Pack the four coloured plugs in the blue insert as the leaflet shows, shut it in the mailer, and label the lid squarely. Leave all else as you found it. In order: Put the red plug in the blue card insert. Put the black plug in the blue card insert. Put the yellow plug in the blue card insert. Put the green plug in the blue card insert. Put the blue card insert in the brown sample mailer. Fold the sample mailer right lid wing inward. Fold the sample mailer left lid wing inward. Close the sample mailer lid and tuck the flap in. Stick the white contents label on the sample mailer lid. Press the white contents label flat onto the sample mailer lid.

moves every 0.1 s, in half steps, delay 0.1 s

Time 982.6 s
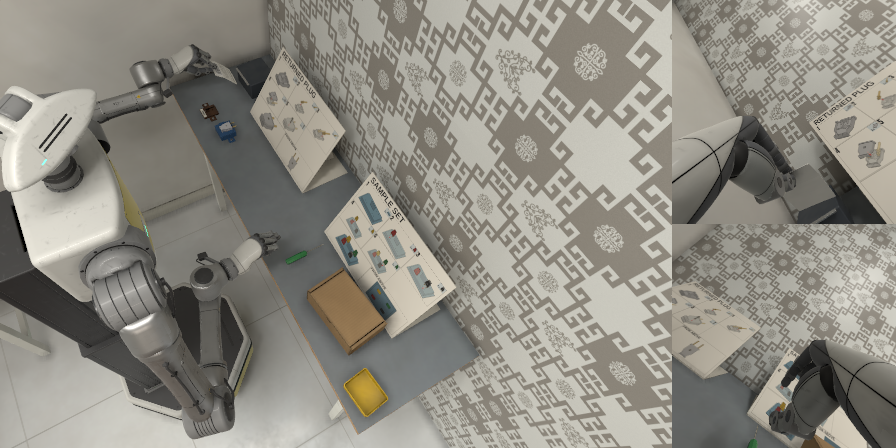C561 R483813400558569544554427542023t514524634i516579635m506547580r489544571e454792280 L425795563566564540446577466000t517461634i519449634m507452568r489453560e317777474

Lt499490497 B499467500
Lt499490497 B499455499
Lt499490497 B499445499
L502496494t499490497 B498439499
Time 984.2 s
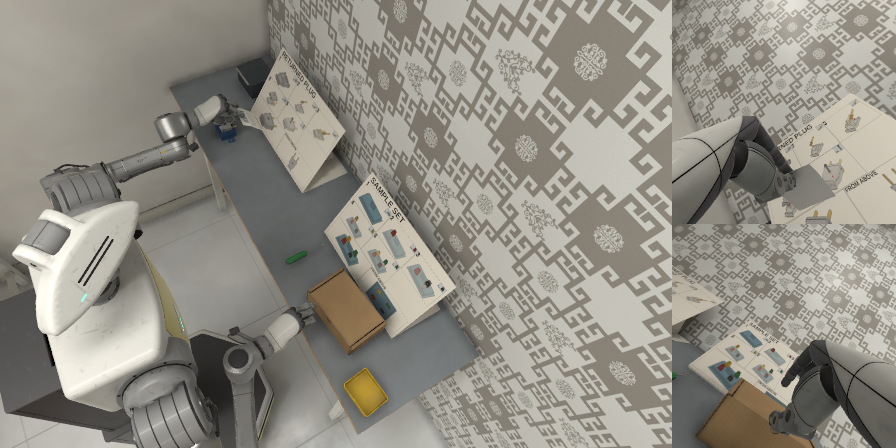C561 R510813346558569544554427542023t514524634i516579635m506547580r489544571e481792227 L452796510566564540446577466000t517461634i519449634m507452568r489453560e345777421

Lt499490497
Lt499490497
Lt499490497
Lt499490497
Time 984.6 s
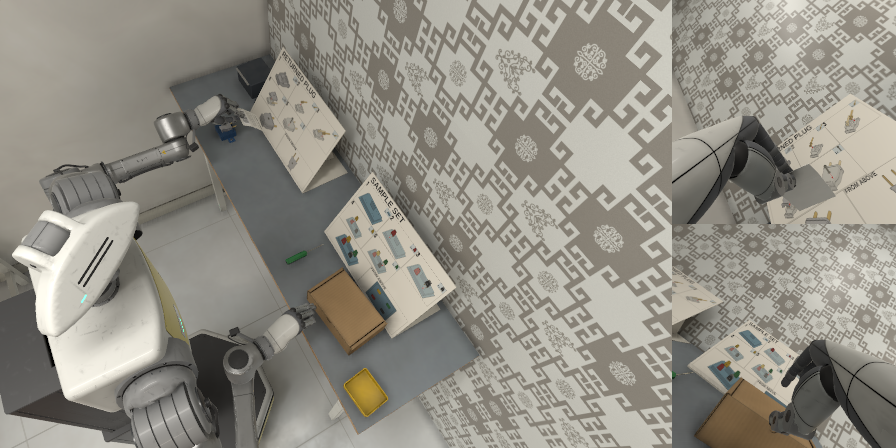C561 R511813346558569544554427542023t514524634i516579635m506547580r489544571e481792227 L453795509566564540446577467000t517461634i519449634m507452568r489453560e345777420

Lt499490497
Lt499490497
Lt499490497
Lt499490497e508510495
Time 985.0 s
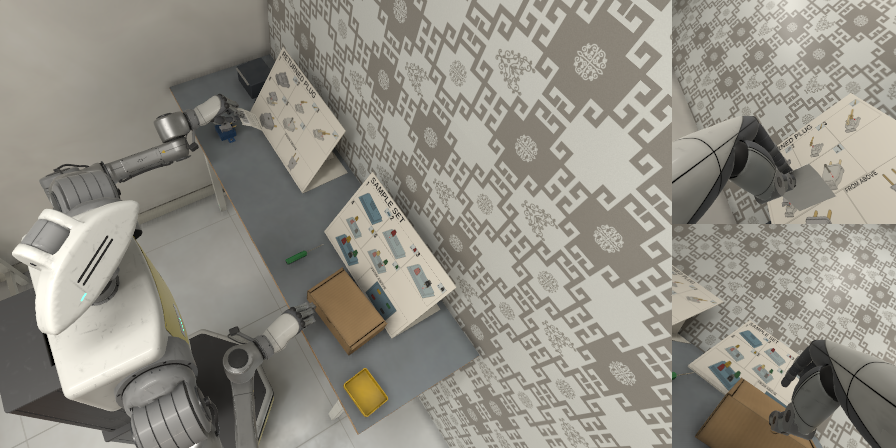C561 R511813346558569544554427542023t514524634i516579635m506547580r489544571e481792227 L453796510566564540446577467000t517461634i519449634m507452568r489453560e345777421

Lt499490497e515516491
Lt499490497e517518491
Lt499490497e517518491
Lt499490497e519520489
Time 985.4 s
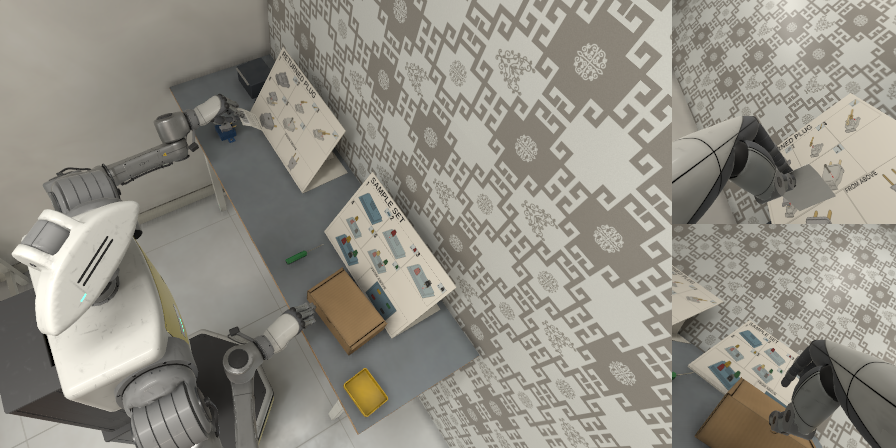C561 R511813346558569544554427542023t514524634i516579635m506547580r489544571e481792227 L453796509565564540445577466000t517461634i519449634m507452568r489453560e347779419

Lt499490497e523522486
Lt499490497e527526484
L500496498t499490497e531528482
Lt499490497e536532481
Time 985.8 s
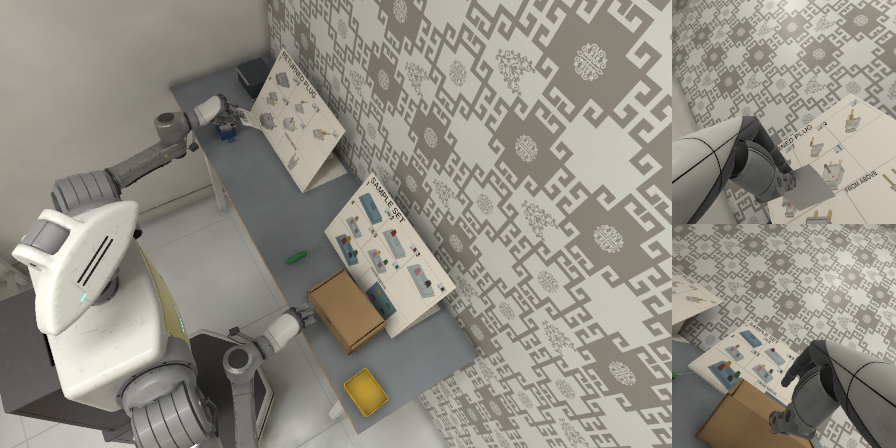C561 R511813346558569544554427542023t514524634i516579635m506547580r489544571e481792227 L453796509566564540446577466000t517461634i519449634m507452568r489453560e352784416

Lt499490497e544534477
Lt498490497e548536475
Re460510495 L498498496t498490497
Re418518494 Lt498490497
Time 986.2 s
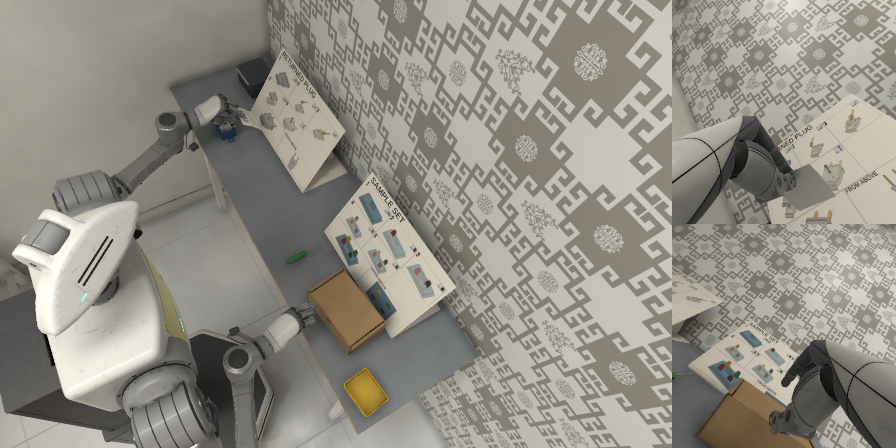C561 R511813346558569544554427542023t514524634i516579635m506547580r489544571e481792227 L453795509566564540446577466000t517461634i519449634m507452568r489453560e360791411

Re396520496 Lt498490497
Re394518502 Lt498490497
Re395514510 Lt498490497
Re396510519 Lt498490496
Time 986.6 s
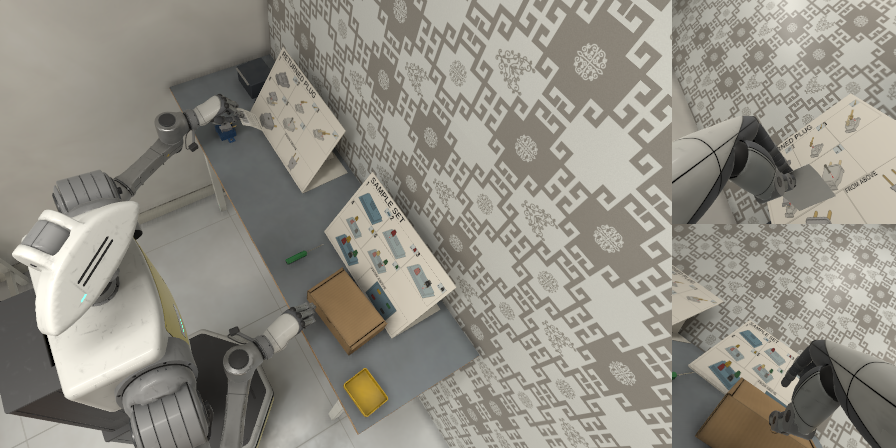C561 R510813346558569544554427542023t514524634i516579635m506547580r489544571e461796226 L452795509566564540446577466000t517461634i519449634m507452568r489453560e361792411

R506498496500498500500e433504511 L505496490t498490496
R510494495500494500500e486498497 L509496481t498490497
R521490493500486500500e534492478 L519494463t498490497
R533488490500478500500e560486468 L528490444502498498500t498489497
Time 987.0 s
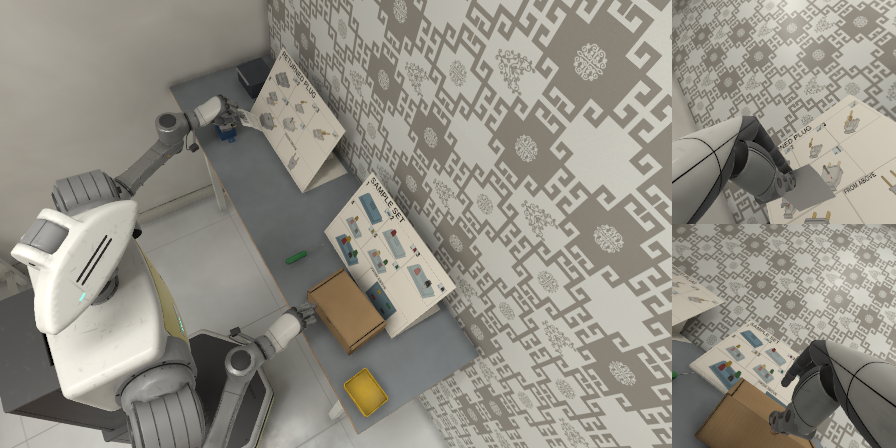C561 R511812346557569545554428544023t514524634i516579635m506547580r489544571e448797228 L453795508566564540446577466000t517461634i519449634m507452568r489453560e361792410

R545486489500470500500 L537488427t498489497e493514461
R551482490498466502500 L544488415502500498500t498490497
R557480490498462502500 L549488409502500498500t498490496
R557482492498462500500 L549488409t498490496
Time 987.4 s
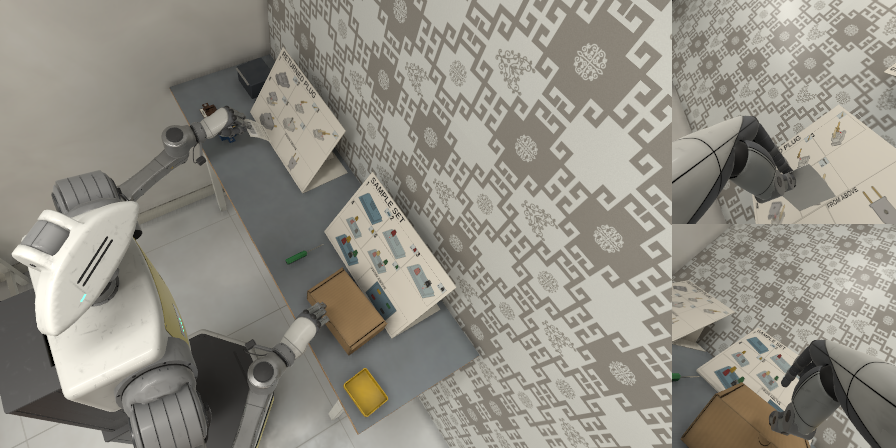C561 R520810345546570554544428554023t514524634i516579635m506547580r489544571e465792220 L461794494566563541447578467000t517460634i519449634m507452568r489453560e359794403

R557486492498464500500 L544490413500500496500t498490497
R553490492498464502500 L544490417500500496500t498490497
R551494492498464502500 L544488415502500496500t498489497e445428590
R553496492498464502500 L542490413t498489497e470442580
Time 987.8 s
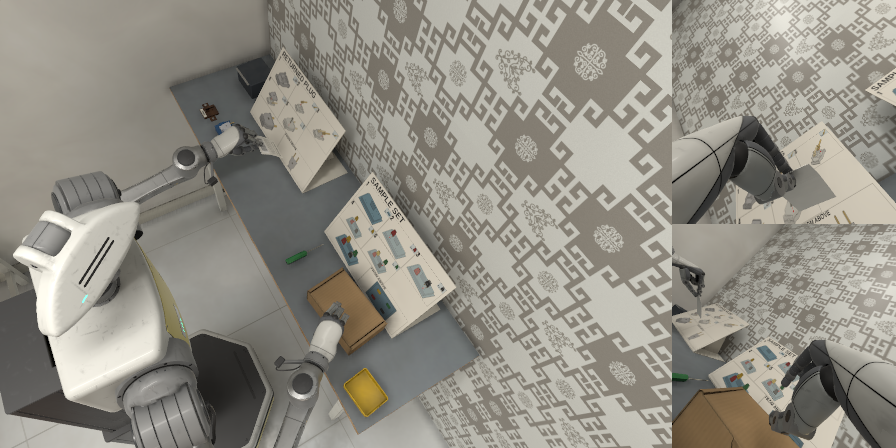C561 R531807344530571564528430565023t514524634i516579635m506547580r489544571e478787216 L471792476566562543448579467000t517461634i519449634m507452568r489453560e351789405

R557500494498462502500 L545494411500500498500t498489497e508484535
R561504492496460502500 L549494407t498490496e528514506
R561508490496462502500 L551492405t498490496e537528491
R557508490498462502500 L549492407502500498500t498490496e543536481
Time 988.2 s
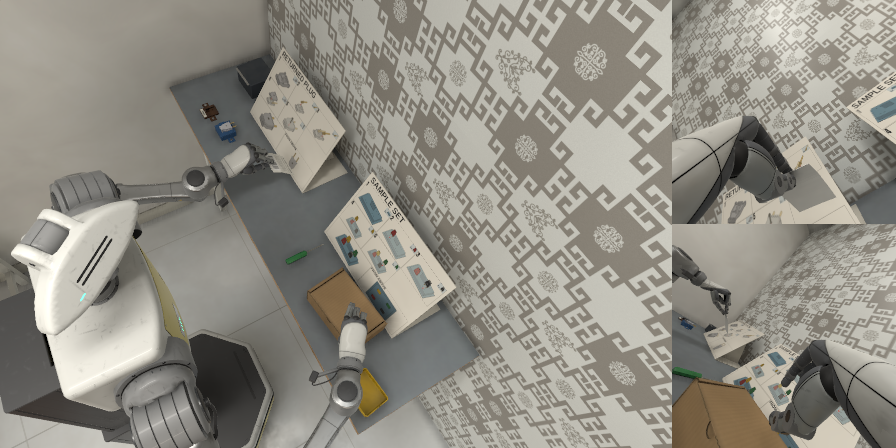C561 R543808343511573568510431572023t514524634i516579635m506547580r489544571e487787222 L481791458567560543450580467000t517460634i519449634m507452568r489453560e349783415

R551508494498464500500 L547494407t498490497e550540472
R544506497496468500500 L547496409502498498500t498489497e555544464
R534506496496476500500 L547496409t498489497e559544460
R524504498498484500500 L547498407500498498500t498489497e559542454
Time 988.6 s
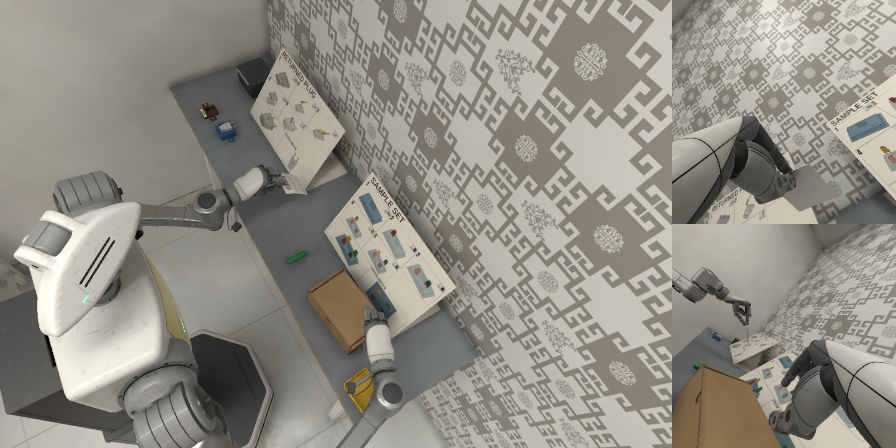C561 R553810342493574567492432573023t514524634i516579635m506547580r489544571e503783230 L492790438567559545451581468000t517461634i519449634m507452568r489453560e359791409

R512502497498490500500 L547496407500500496500t498490496e560538448
L547498407t498490496e562534444
L547500409502500498500t498490496e562532444
L547502411t498489497e562528442
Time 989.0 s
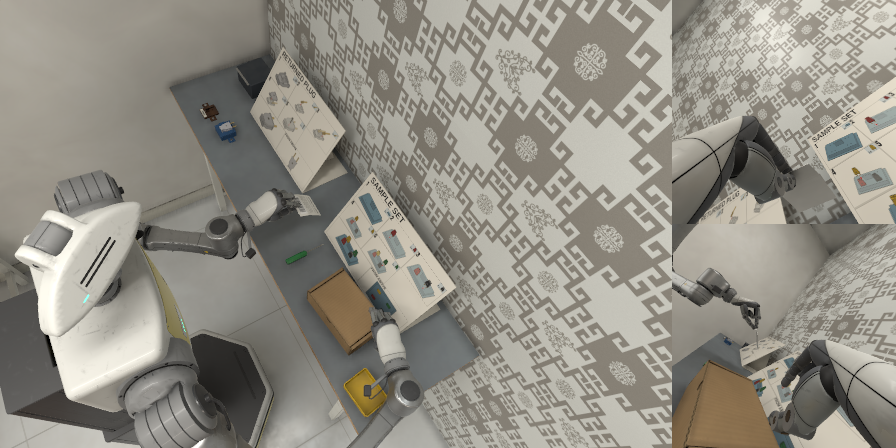C561 R557810341487574566485433573023t514524634i516579635m506547580r489544571e509781234 L502789419567558546452582468000t517461634i519449634m507452568r489453560e371800398

L549502411500500498500t498489497e562522442
L549502409500500498500t498489497e565516461
L547502409500500498500t498489496e575508495
R498498502 L547506411500500498500t498490496e585504522
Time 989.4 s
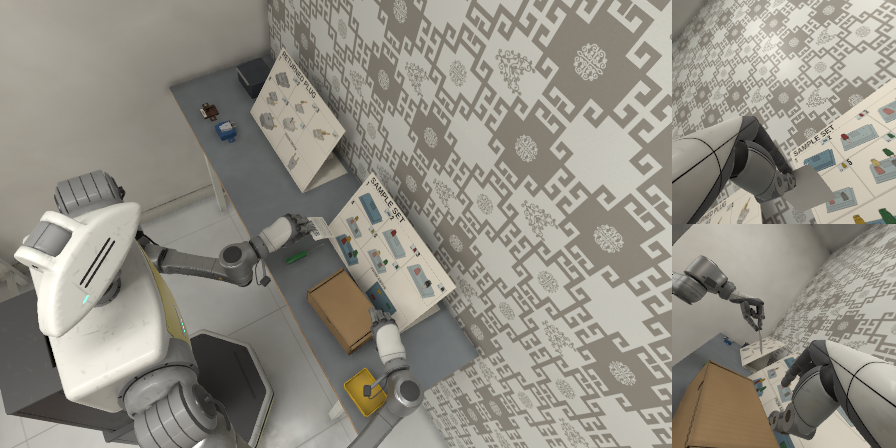C561 R557810341487574565485433573023t514524634i516579635m506547580r489544571e509781234 L513790400568556548454583468000t517460634i519449634m507452568r489453560e385805387

L546506413500500498500t498490496e587500512
L546506413500500498500t498489497e578502476
L547504409500500498500t498489497e570502447
L545506407t498489497e565500437
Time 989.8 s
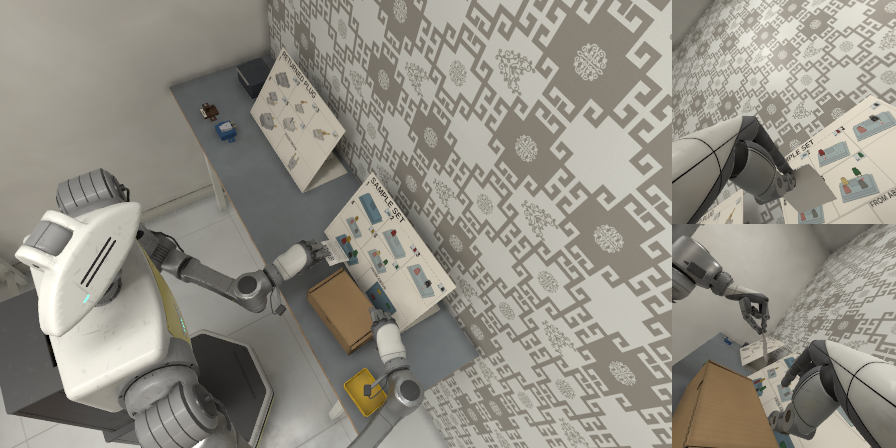C561 R557810341487575565485433573023t514524634i516579635m506547580r489544571e509781234 L524791381568554549456584468000t517461634i519449634m507452568r489453560e401805387

L543506411500500500500t497489496e562496440
L542510419500500498500t497489496e567490461
L535514432500500498500t497489496e569486483
L526514450t497489496e562486501
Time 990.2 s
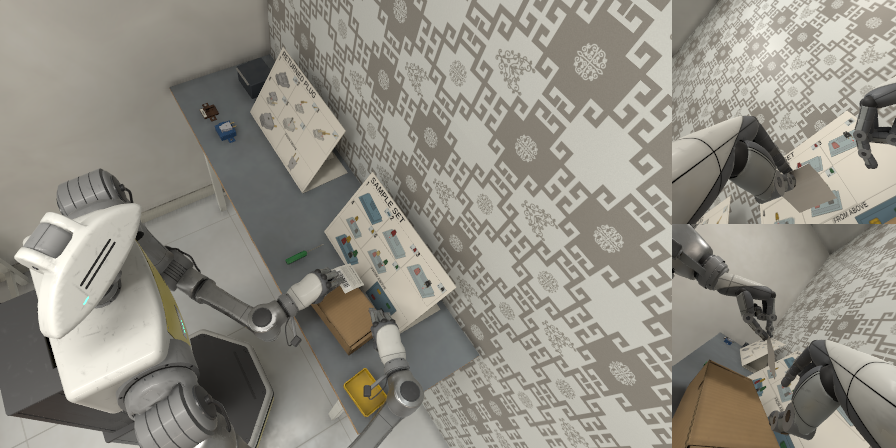C561 R557810341487574566485433573023t514524634i516579635m506547580r489544571e509781234 L534793362568553550457585469000t517460634i519449634m507452568r489453560e415804375

L516514467500500500500t497489496e548488505
L507512482t497489496e531492508
L500508494t497489496e517496509
Lt497489497
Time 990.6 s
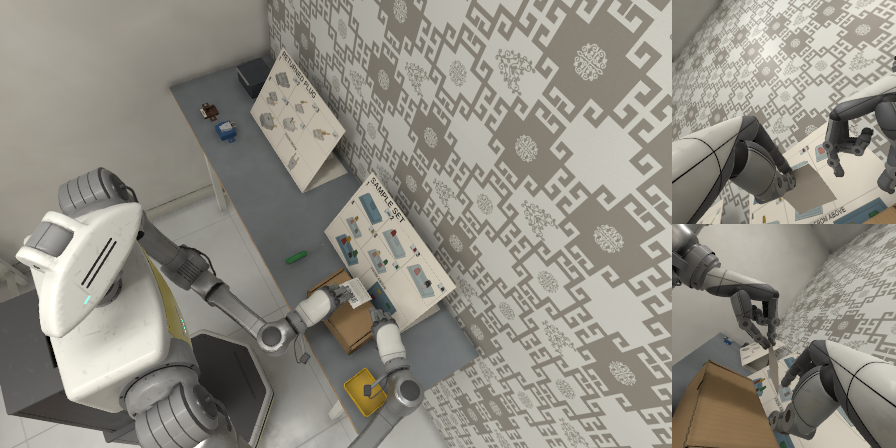C561 R557810341487575565485433573023t514524634i516579635m506547580r489544571e509781234 L538796354569552550458585469000t517460634i519449634m507452568r489453560e425802376

L496500502t497489497
Lt497489496
Lt497489496
Lt497489496
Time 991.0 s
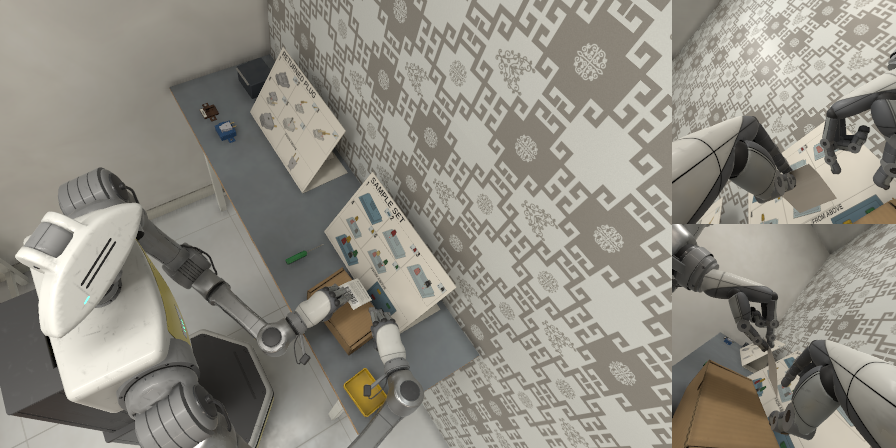C561 R557810341487575565485433573023t514524634i516579635m506547580r489544571e509781234 L538797354569553550457585469000t517460634i519449634m507452568r489453560e426802377

Lt497489496
R496498502 L496498504t497489496
Lt497489496
Lt497489496
Lt497489496
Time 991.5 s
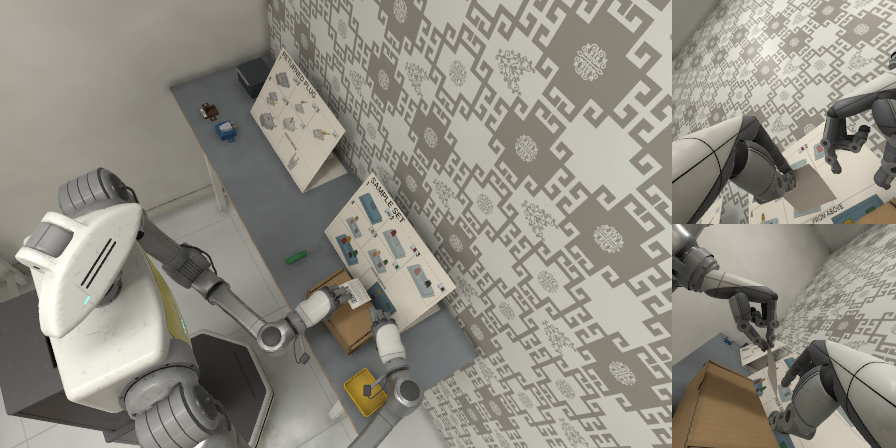C561 R557810341487574565485433573023t514524634i516579635m506547580r489544571e509781234 L538797355569553550457585469000t517461634i519449634m507452568r489453560e425802377

R498498502 Lt497489496
Ri500499500 Lt497489497
Rt501504500i500495500 L496506502496498498500t497489497
Rt501507500i500492500 L496514502492498495500t497489496e512496507
Rt501510500i500489500 L496526500489496491500t497489496e519492511
Rt500502500i500497500 L498534500487494489500t497489496e523492510
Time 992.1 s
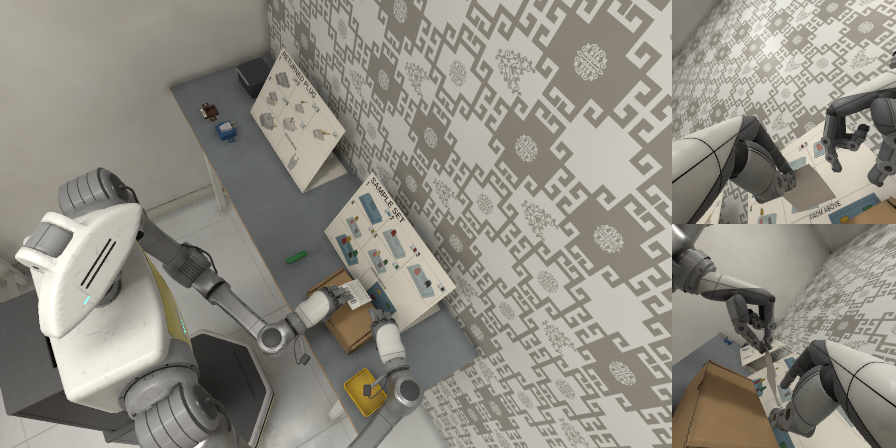C561 R557810341487574566485433573016t515528634i516573636m506547580r489544571e509781234 L538799354569553549460585465000t517460634i519449634m507452568r489453560e426802377

Rt500507498i501492498m500500498r500500498 L496536500489494491500t497489496e524492508
Rt500499500i500498500m500500501r500500501 L494532500492496495500t497489496e514496503
Rt500502501i500498501m500500501 L490528495494498500500t497489496e502500496
Ri500500501 L485524491t497489496
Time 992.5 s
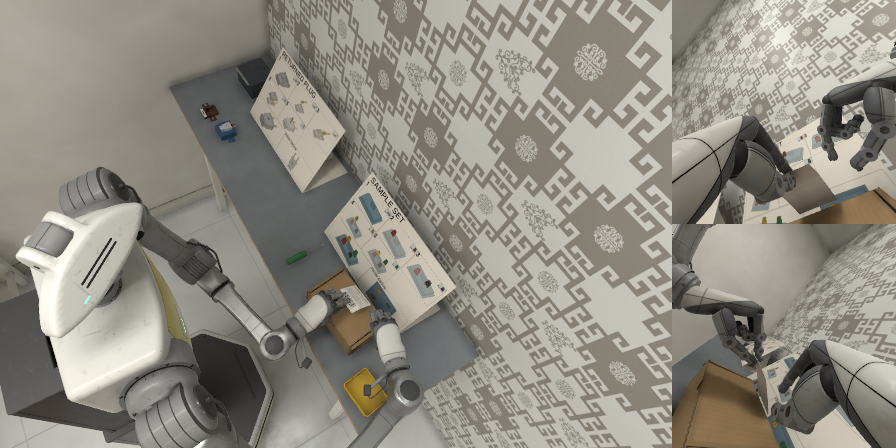C561 R557811341487574565485433573008t516533633i517567635m506547579r489544571e509781234 L538807354570552548466584458000t517460634i519449634m507452568r489453560e429801379

Rt500501500i500498499 L483522489498500504500t497489496
Rt501502500i500499500 L483522491496500506500t497489496e496500498
L484524493493500508500t497489496e502498504
R498498504 L486524495493500510500t497489497e504498504
